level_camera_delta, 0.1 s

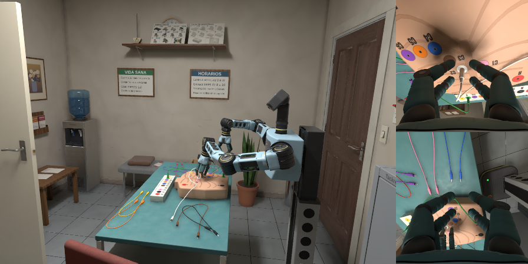R 195 493 1745, -5 100 3, 90 6 -43, 23, tips 18 -20 131, 19 20 131, -19 20 131, -19 -19 131. L 36 584 1579, -18 98 13, -45 4 -89, 23, tips 19 20 131, 19 -20 131, -19 -23 132, -19 23 131. Base. Camera 693, 0 19 98, 100 -2 0

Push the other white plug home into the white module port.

R488499492490539509501t500500500i500500500m500500500r500500500 L509469495498503500501t500500500i500500500m500502500r500497500 B500500500
